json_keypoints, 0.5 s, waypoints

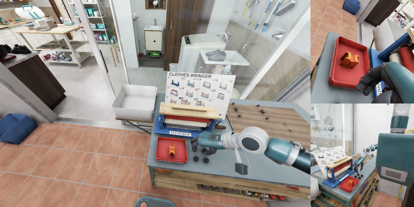R 358 -178 94, -1 2 -100, 36 93 1, 34, tips 15 23 124, 24 72 125, 6 72 125, -10 40 65, -21 39 59. Base. Camera 131 6 624, 69 10 -72, 14 -99 0
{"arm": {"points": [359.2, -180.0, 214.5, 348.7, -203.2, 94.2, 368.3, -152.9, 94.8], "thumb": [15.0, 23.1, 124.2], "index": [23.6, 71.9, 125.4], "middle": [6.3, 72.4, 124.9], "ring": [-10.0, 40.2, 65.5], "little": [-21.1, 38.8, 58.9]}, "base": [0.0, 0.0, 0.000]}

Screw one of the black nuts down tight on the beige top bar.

{"arm": {"points": [354.1, -180.1, 188.6, 346.4, -206.4, 68.5, 360.7, -152.4, 68.8], "thumb": [15.0, 21.1, 124.2], "index": [23.6, 71.8, 125.3], "middle": [6.3, 72.2, 125.0], "ring": [-10.0, 40.2, 66.8], "little": [-21.1, 39.6, 59.3]}, "base": [0.0, -0.1, 0.000]}
